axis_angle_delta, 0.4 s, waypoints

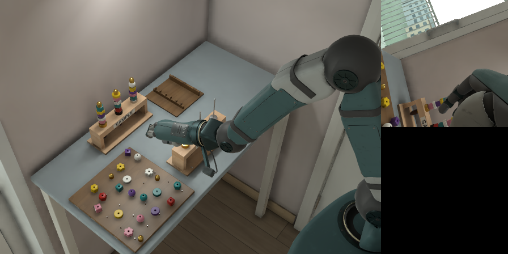R 571 207 154, 61 -5 -79, 62 65 44, 14, tips 15 26 124, 16 67 126, 6 43 74. Base. Camera -91 673 1090, 51 -44 -74, -64 -76 2

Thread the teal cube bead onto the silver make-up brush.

position: 0.7 3.5 -3.2; rotation: 0.72 0.60 -0.36 25.2; gripper: 1.4; thumb: 0.0 0.0 0.0; index: 0.0 -0.1 0.0; middle: 0.0 0.0 0.0
base: 0.0 0.0 0.0
